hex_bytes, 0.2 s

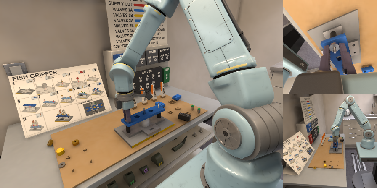R -71 310 516, 0 100 -1, -45 1 89, 20. Base. Camera 410, -2 37 93, 100 6 0

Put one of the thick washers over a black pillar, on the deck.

8017FF820800800800CA6800800800
